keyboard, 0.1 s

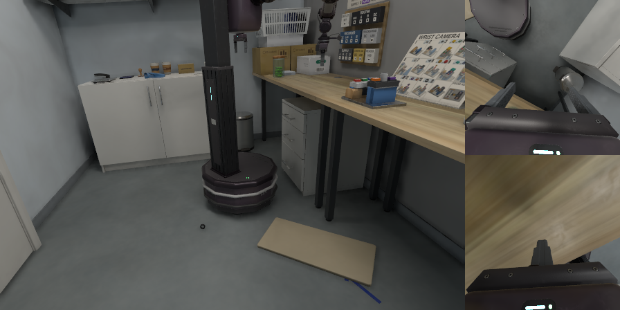R 551 147 1723, -1 100 0, -32 0 -95, 0. L 62 52 2216, 0 100 0, -61 0 79, 110. Base. Camera 1027, -2 39 92, 100 6 0

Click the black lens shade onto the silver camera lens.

B -18 8 -2.8
